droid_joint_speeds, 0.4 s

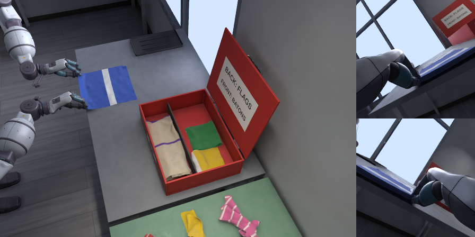R joints 62 47 -66 120 -34 -65 87, 729 -126 34, 71 0 -71, 71 0 71, 0, tips 21 50 154, 30 66 156, 6 62 155. L joints 105 45 -117 120 -26 -81 115, 732 125 35, 71 1 -71, -71 0 -71, 0, tips 21 -48 154, 31 -65 155, 5 -63 154. Torso joints 406. Base. Camera 854 -1294 1254, 20 59 -78, 95 -32 0

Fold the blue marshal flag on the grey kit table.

[0.41, -0.05, 0.10, -0.05, 1.03, -0.12, -0.48, 1.00, 0.001, 0.011, -0.003, 0.001, -0.003, 0.000, -0.001, -0.006, -0.002, 0.35, 0.02, 0.16, -0.06, 0.90, 0.39, -0.34, 1.00, 0.000, -0.008, -0.003, -0.002, 0.007, -0.002, 0.001, 0.006, -0.003, 0.000, 0.000, 0.000, 0.000]
